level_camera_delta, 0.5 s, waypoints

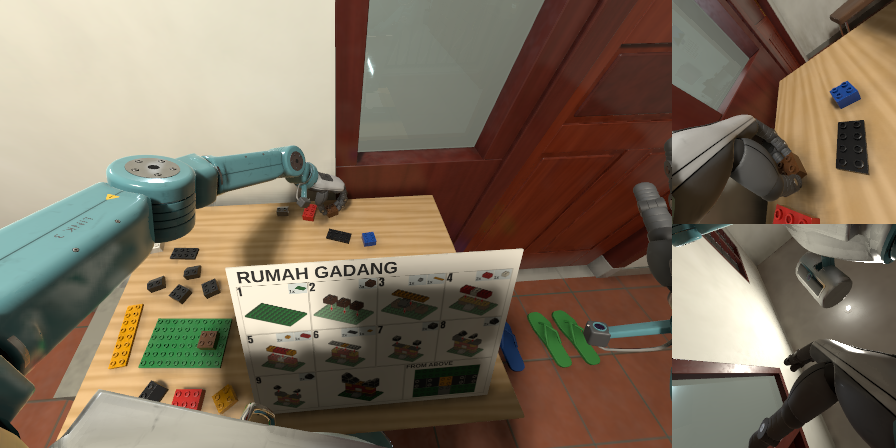R 288 155 177, -6 -38 92, -61 -72 -34, 96, tips 15 -12 123, 21 106 124, 4 106 125. L -13 564 504, 0 100 0, -87 0 -50, 27, tips 15 -26 124, 21 -67 125, 4 -68 125. Base. Head 10 52. Camera 585, 0 78 62, 100 0 0

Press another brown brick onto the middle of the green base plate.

R500500500i500500500m500500500 L483429480500527500484t503473491i499519494m500510497 B500500500
